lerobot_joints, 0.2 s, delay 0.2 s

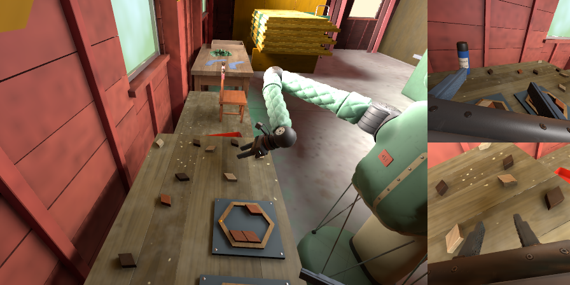R joints 100 47 -103 134 -139 98 108, 693 -181 67, 74 -29 -61, -37 -93 -1, 53. L joints 4 69 16 126 -98 34 -5, 698 444 239, 85 -51 -11, -52 -84 -12, 110. Torso joints 515. Base. Camera 857 552 657, -4 -81 -59, -100 3 3
{"right_j1.pos": 100.3, "right_j2.pos": 46.9, "right_j3.pos": -103.4, "right_j4.pos": 133.8, "right_j5.pos": -139.0, "right_j6.pos": 97.7, "right_j7.pos": 108.5, "right_grip.pos": 48, "left_j1.pos": 4.2, "left_j2.pos": 69.2, "left_j3.pos": 15.9, "left_j4.pos": 125.9, "left_j5.pos": -98.5, "left_j6.pos": 34.2, "left_j7.pos": -5.4, "left_grip.pos": 100, "t1.pos": 514.6, "forward.pos": 0.0, "left.pos": 0.0, "turn_left.pos": 0.0}

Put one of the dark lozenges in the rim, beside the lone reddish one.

{"right_j1.pos": 100.8, "right_j2.pos": 56.8, "right_j3.pos": -105.1, "right_j4.pos": 133.8, "right_j5.pos": -140.0, "right_j6.pos": 95.1, "right_j7.pos": 105.6, "right_grip.pos": 48, "left_j1.pos": 4.3, "left_j2.pos": 69.3, "left_j3.pos": 15.9, "left_j4.pos": 125.8, "left_j5.pos": -98.4, "left_j6.pos": 34.2, "left_j7.pos": -5.4, "left_grip.pos": 100, "t1.pos": 513.6, "forward.pos": 0.0, "left.pos": 0.0, "turn_left.pos": 0.0}
